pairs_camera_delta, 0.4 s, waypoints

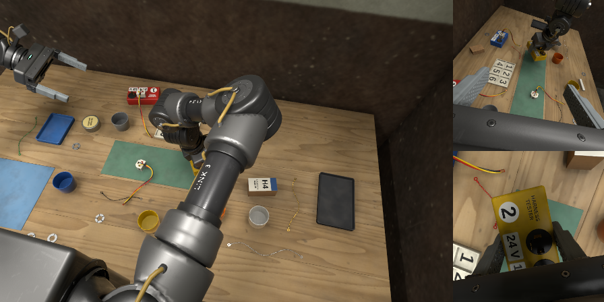R -53 29 944, 30 38 87, 34 81 -47, 65. L -415 -188 800, 87 36 32, -14 83 -55, 110. Base. Camera 898, 3 -51 -86

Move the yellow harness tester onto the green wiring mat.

R: position x=-40 y=+20 z=+21 rotation rx=-0.4 ry=+0.9 rz=+1.7 grip=-10 | L: position x=+0 y=+0 z=+0 | base forward=+1 left=+0 turn_left=+0.0
